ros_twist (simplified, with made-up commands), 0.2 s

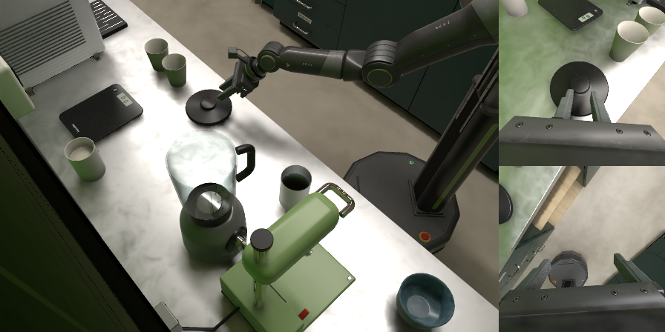R 640 -236 239, 0 0 -100, 0 -100 0, 110. L 734 67 88, 69 -4 -73, -5 -100 0, 29. Camera 593 963 1034, 4 -55 -83, -100 -6 -1

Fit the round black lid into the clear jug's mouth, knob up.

right_twist: {linear: {x: 0.002, y: 0.000, z: -0.001}, angular: {x: 0.00, y: 0.00, z: 0.00}}
right_gripper: {position: 0.110}
left_twist: {linear: {x: 0.032, y: 0.002, z: 0.026}, angular: {x: 0.01, y: -0.14, z: 0.03}}
left_gripper: {position: 0.069}
